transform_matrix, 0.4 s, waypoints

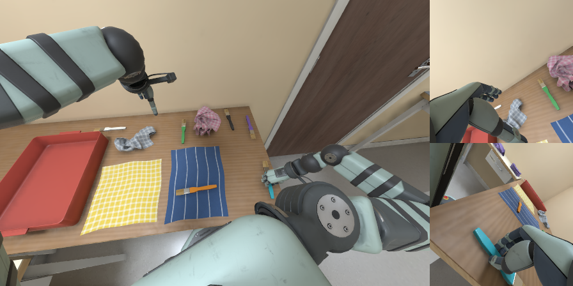R 189 -351 13, 1 0 -100, 42 91 0, 11, tips 13 26 105, 17 50 106, 3 49 105, -11 49 102. L 561 -29 316, 0 0 -100, -100 0 0, 81, tips 13 10 103, 18 -89 104, 3 -89 105, -11 -90 102. Base. Head -28 55. Camera 116 -36 640, 50 -27 -82, -47 -88 0
right matrix: -0.907 0.422 0.005 0.189 0.422 0.907 -0.004 -0.351 -0.006 -0.001 -1.000 0.013; gripper: 0.011; thumb: 0.013 0.026 0.105; index: 0.017 0.050 0.106; middle: 0.003 0.049 0.105; ring: -0.011 0.049 0.102
left matrix: 0.000 -1.000 -0.002 0.561 -1.000 0.000 0.002 -0.029 -0.002 0.002 -1.000 0.316; gripper: 0.081; thumb: 0.013 0.010 0.103; index: 0.018 -0.089 0.104; middle: 0.003 -0.089 0.105; ring: -0.011 -0.090 0.102
base: 0.000 0.000 0.000
head: -0.489 0.961

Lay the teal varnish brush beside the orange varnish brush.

right matrix: -0.907 0.422 0.005 0.190 0.422 0.907 -0.004 -0.352 -0.007 -0.002 -1.000 0.032; gripper: 0.000; thumb: 0.015 0.045 0.098; index: 0.017 0.037 0.101; middle: 0.003 0.046 0.104; ring: -0.010 0.047 0.101
left matrix: 0.000 -1.000 -0.002 0.561 -1.000 0.000 0.003 -0.029 -0.003 0.002 -1.000 0.316
head: -0.488 0.960
